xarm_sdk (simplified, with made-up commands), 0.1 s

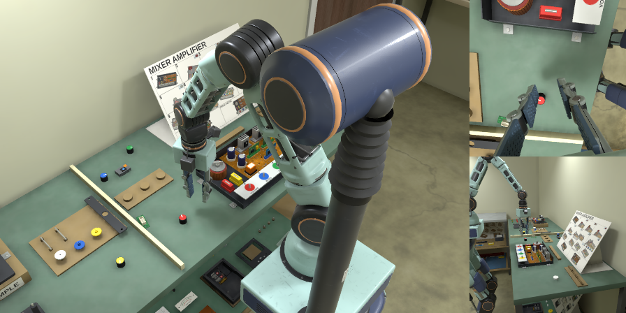R 414 4 942, 0 -1 -100, -93 -37 0, 36. Base. Camera -273 573 1904, 51 -53 -68, -72 -70 1
arm.set_servo_cartesian([414.0, 4.4, 942.3, 179.9, -0.6, -68.2])
arm.set_gripper_position(221)
base.move(0.0, 0.0, 0.0)

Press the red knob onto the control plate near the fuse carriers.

arm.set_servo_cartesian([422.4, 47.4, 931.3, 179.7, -0.2, -64.7])
base.move(0.0, -0.2, 0.0)
